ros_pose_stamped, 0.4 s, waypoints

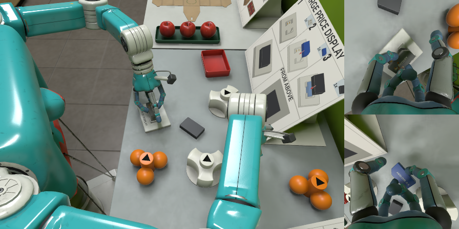R 567 -290 71, 32 2 -95, -95 5 -32, 16, tips 0 -46 123, 18 0 125, 0 -17 79, -18 0 124. L 395 -33 50, -2 -34 -94, -11 -93 34, 43, tips 0 74 123, 18 0 124, 0 17 80, -18 0 124. Camera 236 -492 667, 26 53 -81, 89 -46 -1
right_pose: {position: {x: 0.5673, y: -0.2902, z: 0.0714}, orientation: {x: -0.680, y: 0.715, z: -0.103, w: 0.124}}
right_gripper: {position: 0.0162}
right_thumb: {thumb_x: 0.0000, thumb_y: -0.0464, thumb_z: 0.1229}
right_index: {index_x: 0.0181, index_y: 0.0000, index_z: 0.1245}
right_middle: {middle_x: 0.0000, middle_y: -0.0168, middle_z: 0.0792}
right_ring: {ring_x: -0.0180, ring_y: 0.0000, ring_z: 0.1239}
left_pose: {position: {x: 0.3948, y: -0.0325, z: 0.0503}, orientation: {x: 0.983, y: -0.058, z: -0.002, w: 0.173}}
left_gripper: {position: 0.0431}
left_thumb: {thumb_x: 0.0000, thumb_y: 0.0739, thumb_z: 0.1228}
left_index: {index_x: 0.0180, index_y: 0.0000, index_z: 0.1243}
left_middle: {middle_x: 0.0000, middle_y: 0.0174, middle_z: 0.0795}
left_ring: {ring_x: -0.0179, ring_y: 0.0000, ring_z: 0.1242}

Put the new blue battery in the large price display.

right_pose: {position: {x: 0.5406, y: -0.2524, z: 0.1084}, orientation: {x: -0.572, y: 0.806, z: -0.091, w: 0.121}}
right_gripper: {position: 0.0158}
right_thumb: {thumb_x: 0.0000, thumb_y: -0.0467, thumb_z: 0.1236}
right_index: {index_x: -0.0001, index_y: 0.0000, index_z: 0.1160}
right_middle: {middle_x: 0.0000, middle_y: -0.0169, middle_z: 0.0790}
right_ring: {ring_x: -0.0003, ring_y: 0.0000, ring_z: 0.1152}
left_pose: {position: {x: 0.4055, y: -0.0182, z: 0.0904}, orientation: {x: 0.988, y: 0.006, z: 0.037, w: 0.147}}
left_thumb: {thumb_x: 0.0000, thumb_y: 0.0734, thumb_z: 0.1228}
left_index: {index_x: -0.0007, index_y: 0.0000, index_z: 0.1145}
left_middle: {middle_x: 0.0000, middle_y: 0.0175, middle_z: 0.0792}
left_ring: {ring_x: 0.0008, ring_y: 0.0000, ring_z: 0.1145}
